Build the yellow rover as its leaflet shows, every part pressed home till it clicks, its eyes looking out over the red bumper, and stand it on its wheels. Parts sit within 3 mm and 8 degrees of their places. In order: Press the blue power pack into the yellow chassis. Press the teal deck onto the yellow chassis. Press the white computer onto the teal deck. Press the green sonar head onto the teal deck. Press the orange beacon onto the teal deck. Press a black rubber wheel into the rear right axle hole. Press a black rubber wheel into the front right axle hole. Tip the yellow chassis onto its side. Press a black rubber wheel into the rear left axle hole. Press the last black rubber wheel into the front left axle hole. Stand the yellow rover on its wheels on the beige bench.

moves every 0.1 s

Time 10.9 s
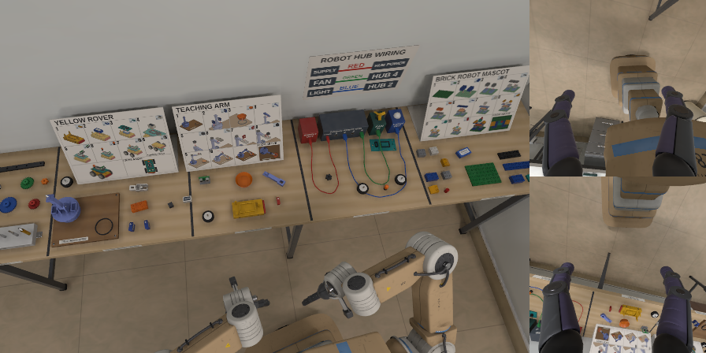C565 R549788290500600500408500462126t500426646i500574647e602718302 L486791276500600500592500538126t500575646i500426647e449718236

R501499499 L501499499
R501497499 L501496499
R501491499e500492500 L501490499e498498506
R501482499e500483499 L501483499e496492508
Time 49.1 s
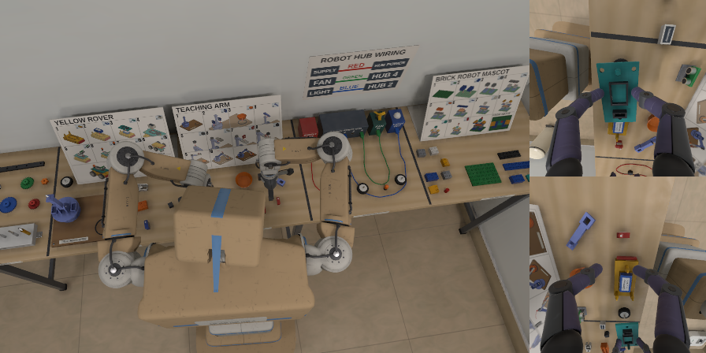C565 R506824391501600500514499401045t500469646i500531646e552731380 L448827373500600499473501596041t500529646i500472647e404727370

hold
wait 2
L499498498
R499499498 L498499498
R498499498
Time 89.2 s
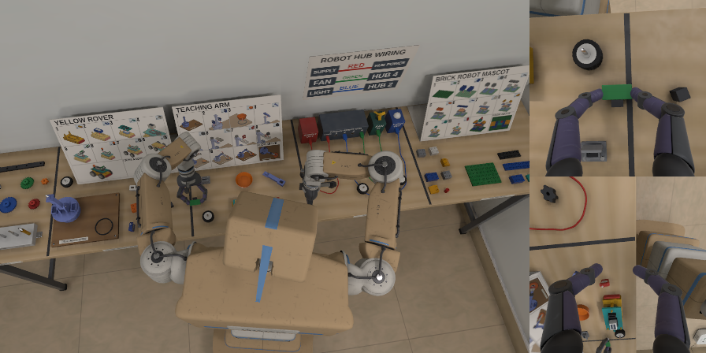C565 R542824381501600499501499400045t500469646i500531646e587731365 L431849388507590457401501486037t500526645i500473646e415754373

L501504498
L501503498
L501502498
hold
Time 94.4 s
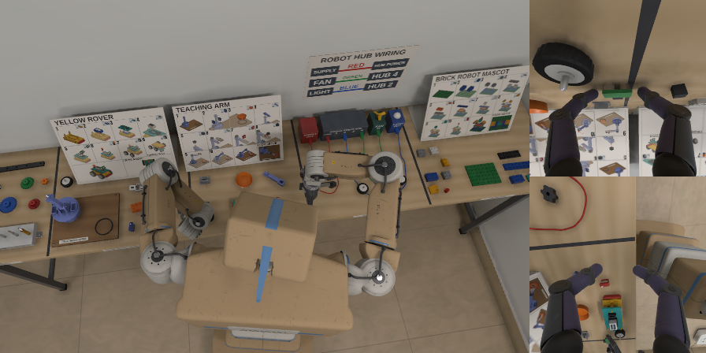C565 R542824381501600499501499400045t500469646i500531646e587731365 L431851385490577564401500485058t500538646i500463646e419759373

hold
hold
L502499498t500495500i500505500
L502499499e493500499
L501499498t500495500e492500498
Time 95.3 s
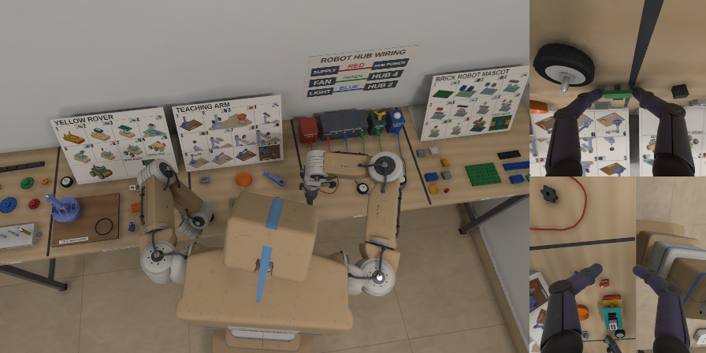C565 R542824381501600499501499400045t500469646i500531646e587731365 L432851385490577564401500485042t500529646i500470646e417760373

Lt500499500i500501500
Lt500485495i500522493
L501496498t500472488i500541481
L502488498t500463481i500552469e506496503
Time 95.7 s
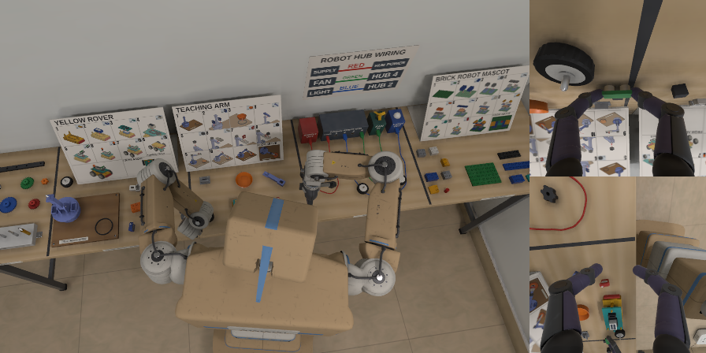C565 R542824381501600499501499400045t500469646i500531646e587731365 L432851385490577564401500485038t500527646i500472646e417760373

L503477498500499499500i500551470e520484508
L509468498499496493500t500464482e512466508
L515464497497492487500e479457500
L525471496493488478500i500552470e434466483
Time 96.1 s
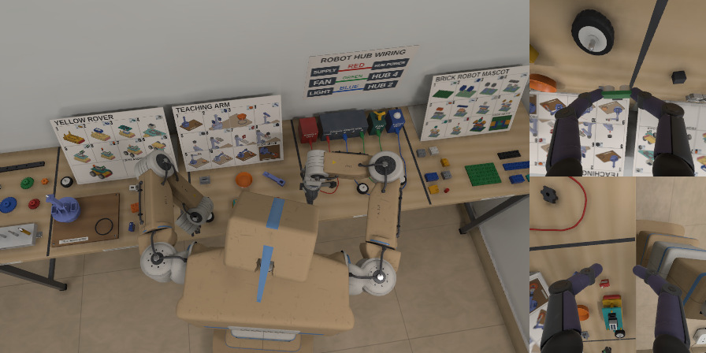C565 R543825381501600499501499400045t500469646i500531646e587731365 L435840385494579561403509479037t500525645i500472646e418748374

L534477497490484470500e415487468
L540480498488482466500
L543479499486481464500
L543482499484481465500
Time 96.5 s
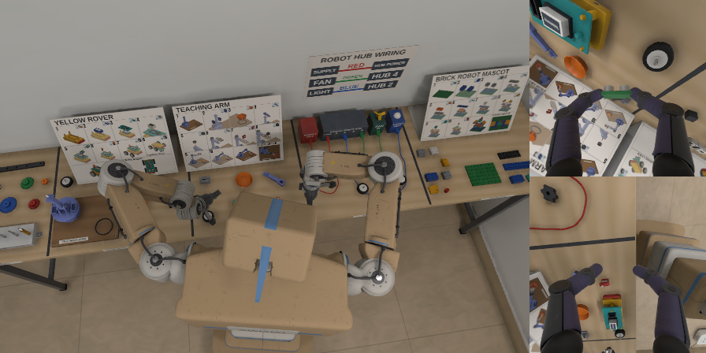C565 R542824381501600499501499400045t500469646i500531646e587731365 L449833384516586549423542452037t500525645i500472646e392745364

L542484500482480466500
L543486499479480467500
L543489499477480468500
L541491499476481470500e495510496
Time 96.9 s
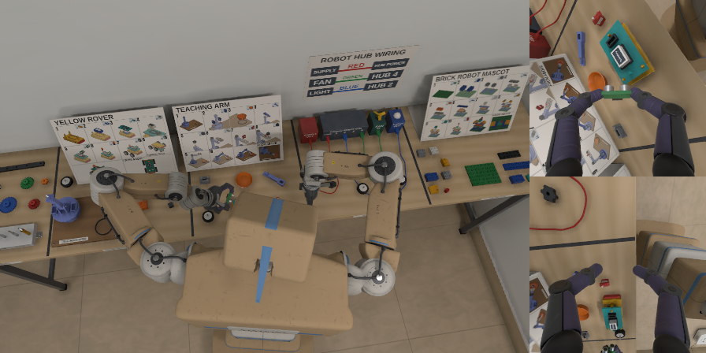C565 R542824381501600499501499400045t500469646i500531646e587731365 L469828383546583531469548418037t500525645i500472646e386747359

L539492499475482472500
L536493499476484475500
L533495499477485478500
L529498499479488481500
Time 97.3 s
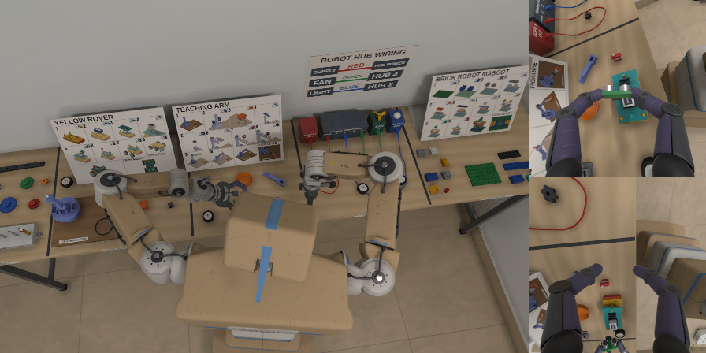C565 R542824381501600499501499400045t500469646i500531646e587731365 L484826382566573517501522402037t500525645i500472646e386753359

L525500499481490484500
L520505499485492487500
L514510499489495491500
L508512499494497495500
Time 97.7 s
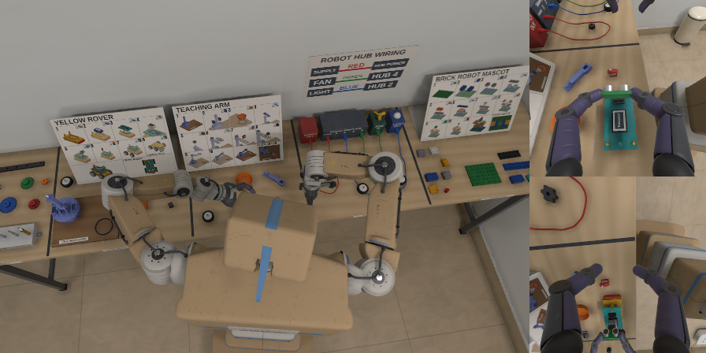C565 R542824381501600499501499400045t500469646i500531646e587731365 L491828382576565510513501401037t500525645i500472646e389760360

L503510499
L501508498
L500505499
L501502499
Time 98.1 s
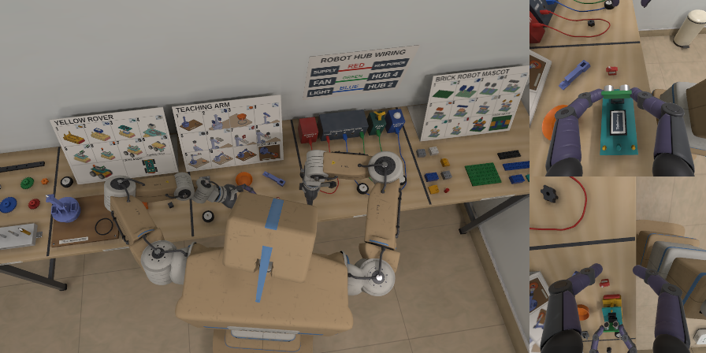C565 R542824381501600499501499400045t500469646i500531646e587731365 L491832382576564510513500401037t500525645i500472646e390763359

L501500499
hold
hold
L500499499
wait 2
L500500500
hold
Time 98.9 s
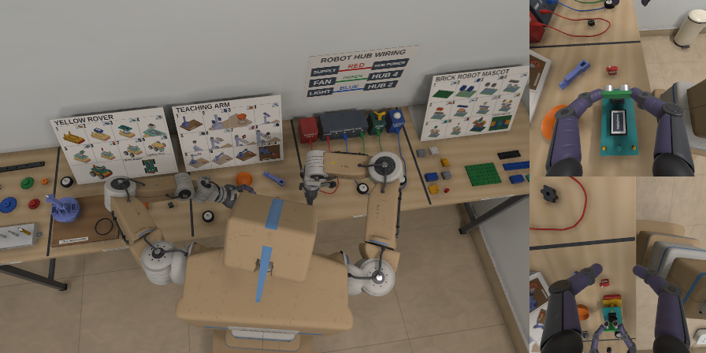C565 R542824381501600499501499400045t500469646i500531646e587731365 L491832383576564510513500401037t500525645i500472646e390763359

L500499500
hold
hold
L502499498500500501500
L503499497501499502500
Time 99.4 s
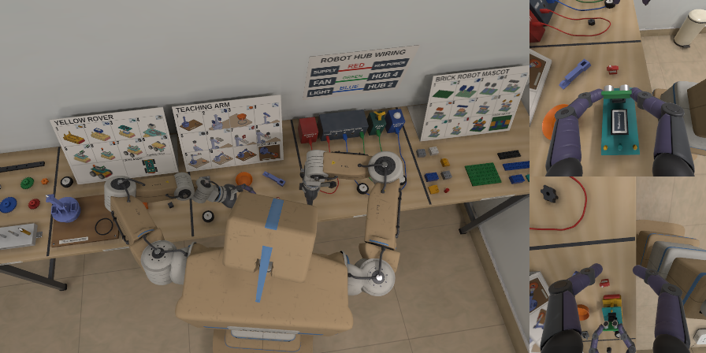C565 R542824381501600499501499400045t500469646i500531646e587731365 L491833383576565510513500401037t500525645i500472646e390763359

hold
hold
hold
L501500499
hold
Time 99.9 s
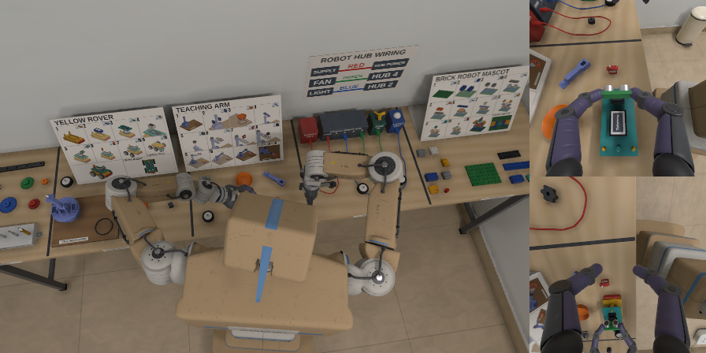C565 R542824381501600499501499400045t500469646i500531646e587731365 L492833382575565512514501401037t500525645i500472646e390763360

L501500499
hold
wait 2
L500499499
L500500498
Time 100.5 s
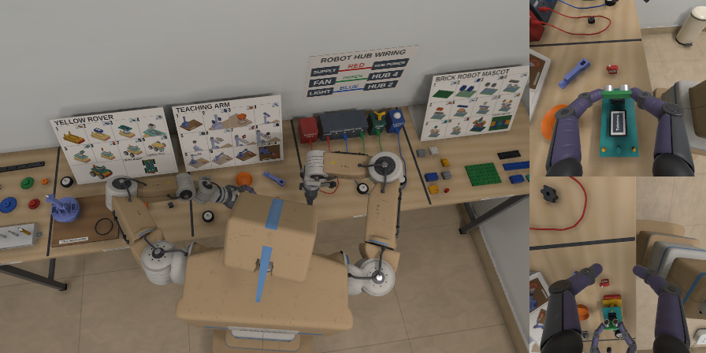C565 R542824381501600499501499400045t500469646i500531646e587731365 L492833382575565511514501401037t500525645i500472646e390764360

L500502498500500501500
L501503499
L501504499
L501505499
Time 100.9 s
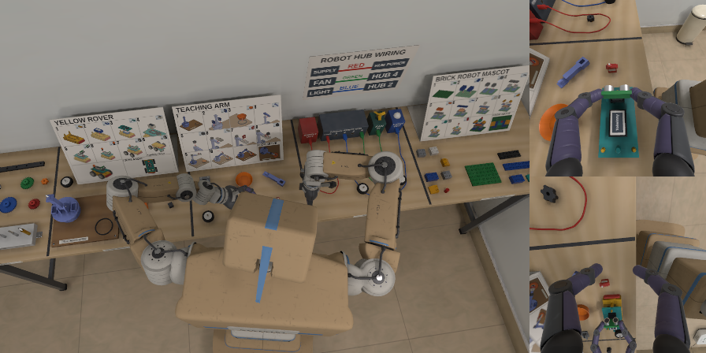C565 R542824381501600499501499400045t500469646i500531646e587731365 L492835382574566511514501401037t500525645i500472646e391764360

L501506499
L501506499
L501506499t500465484i500552469
L501507499
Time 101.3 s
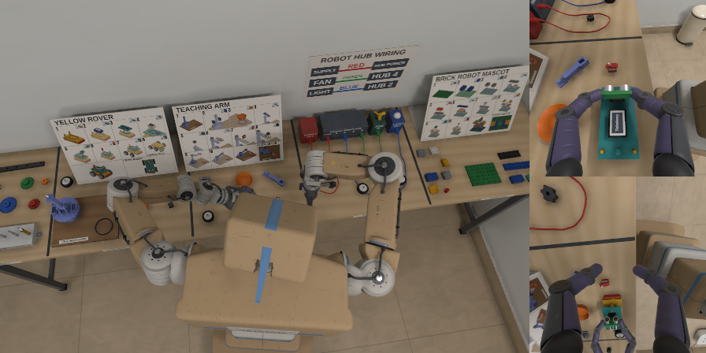C565 R542824381501600499501499400045t500469646i500531646e587731365 L492836382575566512514501401037t500525645i500472646e391765360

hold
L501504499
L501504499
hold
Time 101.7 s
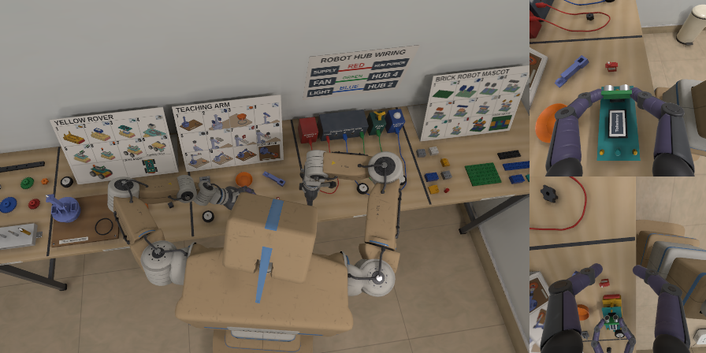C565 R542824381501600499501499400045t500469646i500531646e587731365 L492836382575565511514501401037t500525645i500472646e391766360

hold
L501502499
L501500499
hold
L501500499
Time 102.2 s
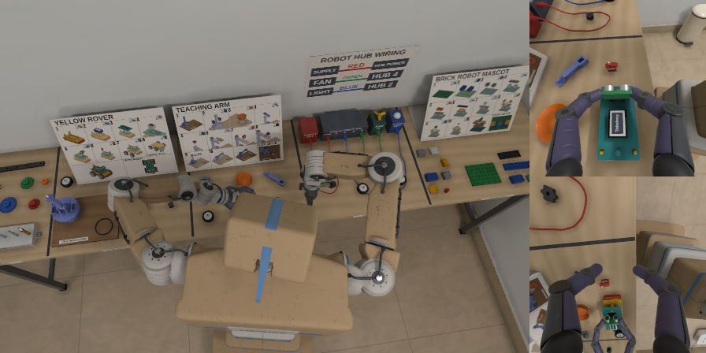C565 R542824381501600499501499400045t500469646i500531646e587731365 L492836382574566511514501401037t500525645i500472646e391765360

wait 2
Rt500505500i500495500 Lt500481494i500530489
L501499499t500499500i500501500
Rt500505500i500495500 L501498499t500502500i500498500
R502499499t500504500i500495500 L501496499t500504500i500496500
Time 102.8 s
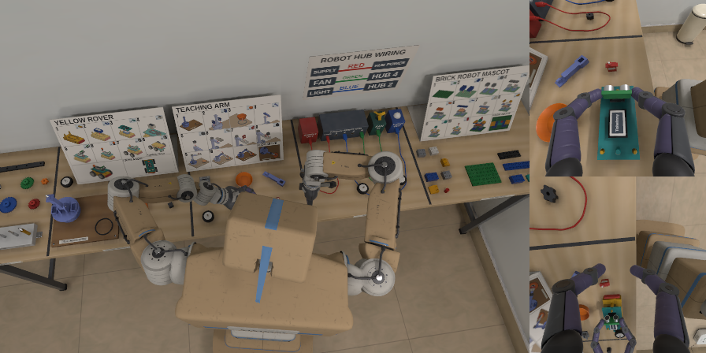C565 R542824381501600499501499400035t500474646i500526646e587731365 L492836382574566511514501401042t500528645i500470646e391765360

R510499501501498500500t500508498i500488497 L501489499t500507500i500495500
R521500504501496499500t500502500i500498500 L499481499t500508500i500494500
R533501508501493498500t500509498i500488497 L490475500t500505500i500497500
R542502511502491497500t500498501i500504501 L480475502
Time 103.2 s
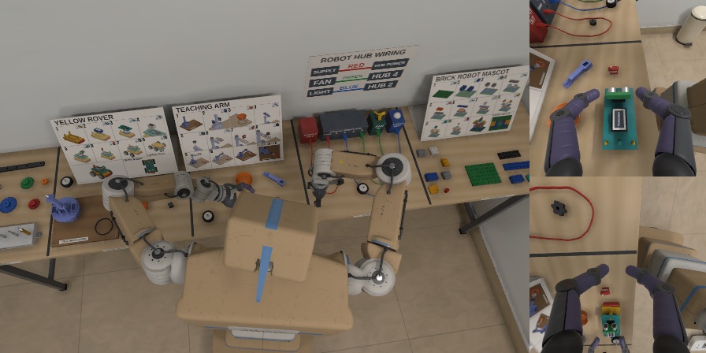C565 R552825384503600501509500400020t500481645i500517645e592731363 L489828383574566512514501401054t500535645i500465646e389762359

R551503514503489497500 L472481503t500500501
R557503516503488497500t500495501 L469489504i500500501
R560505516502487496500 L471496503e484490486
R562506516502487495500i500501501 L476498503
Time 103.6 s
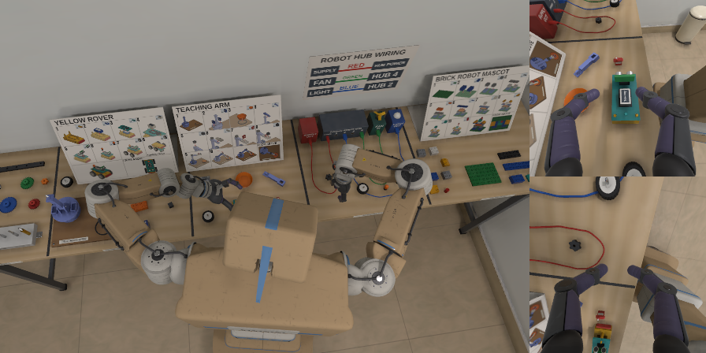C565 R576827391507600504526502404029t500477646i500523646e605731358 L477825384574566512514501401054t500535646i500465647e380756352

R561507516502487495500 L483499502
R560507516503487496500 L489499500
R559507516503488495500e521510488 L494499499
R556507515502488495500e518515490
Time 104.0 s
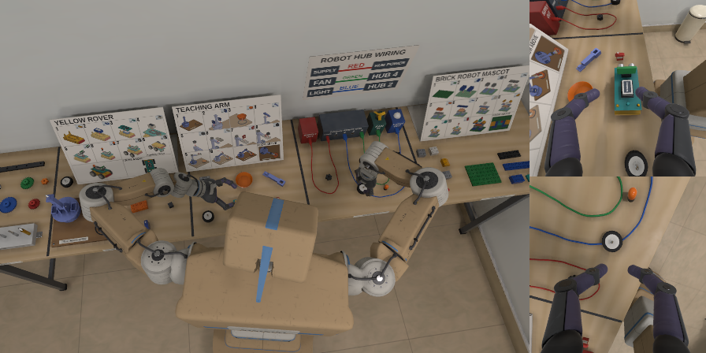C565 R601831398512599509543503410030t500477646i500523647e616733352 L473825385574566511514501401054t500535646i500465647e377755349

R551508513501489495500e513516493
R547508512502490496500e510513494
R540507510502492496500e508512495
R533505508501493497500
